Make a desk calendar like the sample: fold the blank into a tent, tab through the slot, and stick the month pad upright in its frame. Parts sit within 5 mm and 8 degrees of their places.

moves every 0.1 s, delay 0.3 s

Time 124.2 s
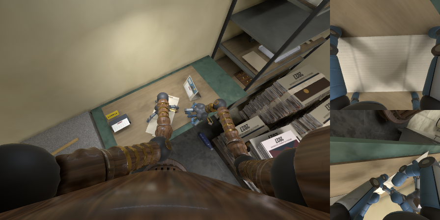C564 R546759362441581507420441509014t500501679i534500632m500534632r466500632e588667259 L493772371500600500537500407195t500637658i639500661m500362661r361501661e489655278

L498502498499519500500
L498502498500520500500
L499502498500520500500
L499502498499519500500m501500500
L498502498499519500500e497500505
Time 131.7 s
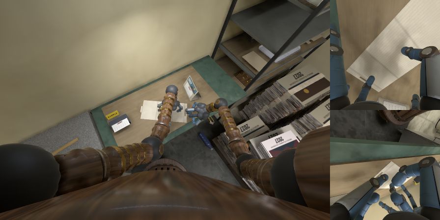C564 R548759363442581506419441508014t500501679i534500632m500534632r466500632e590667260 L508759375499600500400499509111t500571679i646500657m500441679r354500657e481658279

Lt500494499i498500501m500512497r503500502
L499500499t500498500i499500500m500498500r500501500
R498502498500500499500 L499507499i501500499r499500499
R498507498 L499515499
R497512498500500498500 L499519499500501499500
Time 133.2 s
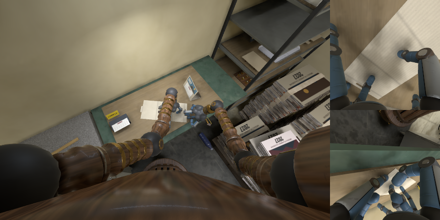C564 R546768363444583505418444508013t500502678i534500632m500534632r466500632e588667265 L509767377500600500400500510099t500561679i646500657m501442678r354500657e481657285

R493496500 Lm497496502
R493495500500500502500 L498509498
R494495500501500504500t500502499
Lm496495503
R495498500 Lt500498500
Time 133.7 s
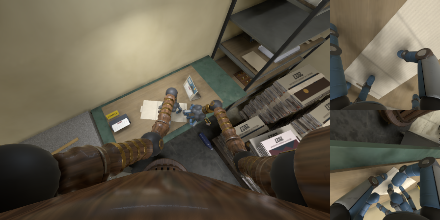C564 R544767364444583505418444508019t500495681i534500632m500534632r466500632e587667264 L509767377500600500401500510099t500560679i646500657m501442678r354500657e481656285

R495498500500500501500t500507497 Lt500497500
Rt500508496
Rt500511495 Lm496494502
R496499500500500503500t500511494 Lm495494502
R497499500501500506500 Lt500497500
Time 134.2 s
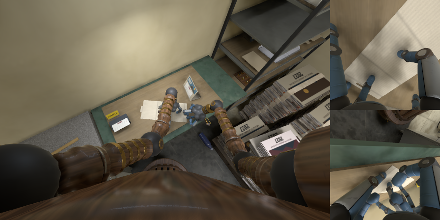C564 R544766364442581506419442508022t500493682i534500632m500534632r466500632e587667264 L509767377500600500401500510099t500560679i646500657m501442679r354500657e481657285

R497498500501500507500t500512493 Lm495493502
R495496500501500506500t500512493
R493495500501500504500t500512493
R492496500t500512493
R496496500500500501500t500498501 Lm494493502
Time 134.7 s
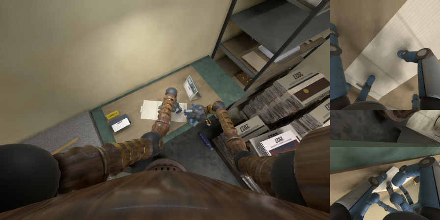C564 R545765364437577507423436508017t500497680i534500632m500534632r466500632e588667265 L508767377500600500401500510099t500560679i646500657m501441679r354500657e481657285

R498496500t500493504
R499497500
hold
Rt500498501 Lt500499500
hold
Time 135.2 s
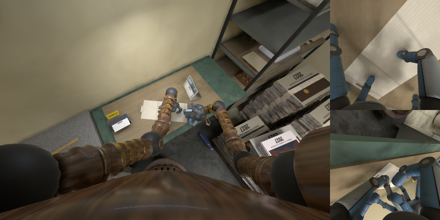C564 R543763364435576507425435507013t500502678i534500632m500534632r466500632e588667264 L509767377500600500401500510099t500559679i646500657m501440679r354500657e481657285

hold
R502499499500500498500 Lm493493503
R507498499499500496500
R511500499499500494500
R513503498499500493500e508498499 Lt500498501m493492503
R508506499500500494500 Lm493492502
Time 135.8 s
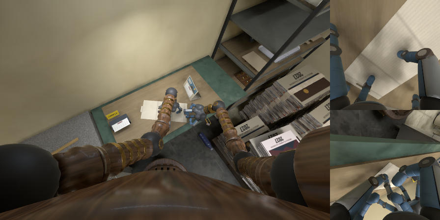C564 R544763364437577506423437508015t500500679i534500632m500534632r466500632e588667264 L509767377501600500401501510099t500560679i646500657m501441679r354500657e481657285

R502509500
R498509499500499498500 Lm493491502
R498507500
R493504500500500499500
R488502500
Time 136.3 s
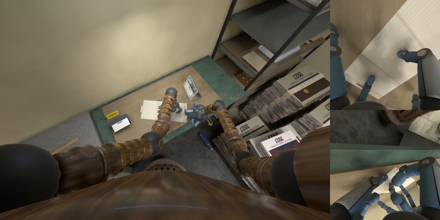C564 R548767363444582506418443508015t500500679i534500632m500534632r466500632e590666264 L509767377500600500401500510099t500560679i646500657m500441679r354500657e481657285

R489500501 Lt500499500
hold
R495499500
R494497500 Lm493490502
R494495500500500502500t500501500
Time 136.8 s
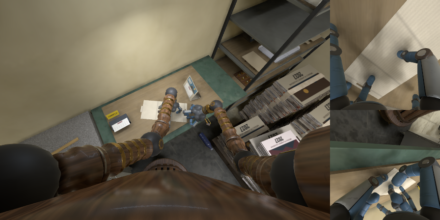C564 R545768364445583506417444508015t500500679i534500632m500534632r466500632e588667265 L509767377500600500401500511099t500560679i646500657m500441679r354500657e481657285

R494495500500500504500
R495497500t500505498
Rt500507497
Lm492489501
R495499500t500506497
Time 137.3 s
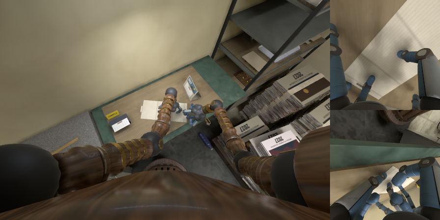C564 R544766364442582505419442508020t500494682i534500632m500534632r466500632e588667265 L508767377501600500401501511099t500560679i646500657m500441679r354500657e481657285

Rt500507497
R496499500501500503500t500507496
R496499500501500506500 Lt500498500i499500501m499498501
R496498500501500507500 Lt500494499i496500503m502508500r503500503
R495497500501500506500t500509495 Lt500489498i493500506m503517498r507500506
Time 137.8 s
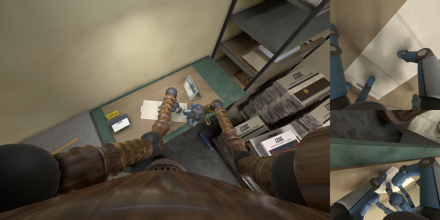C564 R544766364441581506420441508020t500495682i534500632m500534632r466500632e588667264 L508767377500600500401500510103t500560679i646500657m497437678r354500657e481657285

R494496500500500504500t500511494 Lt500482496i492500506m502525495r508500506
R492495500t500512493 Li492500506m502524495r508500506
R491495500t500512492 L498507496t500492499i492500506m501511499r508500506
R490496499t500511493 Lt500502501i492500505m500496502r508500505
R492497499 Lt500508503i492500505m500487505r508500505
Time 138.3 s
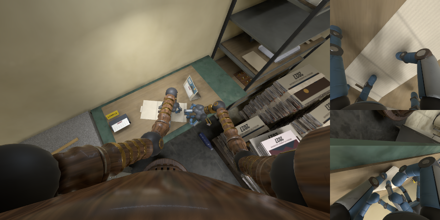C564 R544764363436576506424436508017t500497680i534500632m500534632r466500632e588667264 L508768377499600500400499510071t500548676i638500664m500458674r362500664e481656285

Lt500510503i492500505m500483506r508500505
Lt500509503i494500504m500483506r507500504
Rt500506496 Lt500508502i497500502m500484505r503500502
Rt500505497 Li503500498m500485505r497500498
Li507500496r493500496
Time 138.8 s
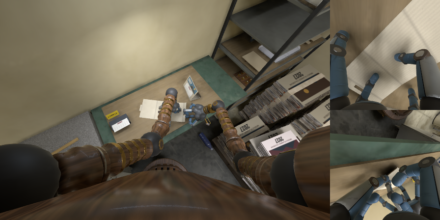C564 R542763364435576506424435508011t500503676i534500632m500534632r466500632e588667264 L509767377500600500400500510073t500551677i626500672m500458674r374500672e481657284

Li508500495r492500495
R499498499t500504498 Lt500504502i507500495m500489504r493500495
Rt500503498 Li506500496r494500496
R498499499t500502499 Li506500496m500488504r494500496
R492500498500502500500t500499501 Li505500497r495500497
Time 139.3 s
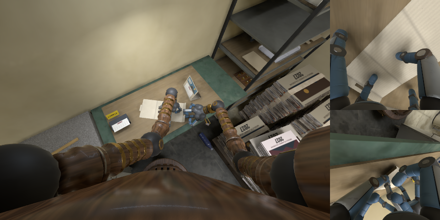C564 R542763363435576506424435508012t500503677i534500632m500534632r466500632e587667264 L509767377500600500401500510081t500554677i633500667m500454675r367500667e481657284

R487501497500504500500t500495503 Lt500505501i504500497r496500497
R487499498 Lr497500498
R489498499 Li502500498r498500498
R490499500t500499501 Lt500505502
R490501501 Lr499500499
